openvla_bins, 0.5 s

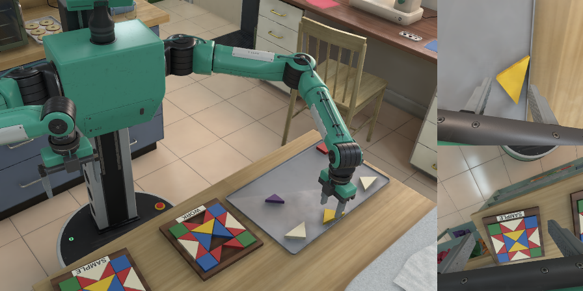R -363 98 1166, -4 78 62, 86 -29 41, 110. L 348 191 1440, -4 78 62, 51 55 -66, 55. Base. Camera 1853, 4 -79 -62

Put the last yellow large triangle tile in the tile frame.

128 128 128 128 128 128 255 127 140 138 128 129 129 127 128 128 128
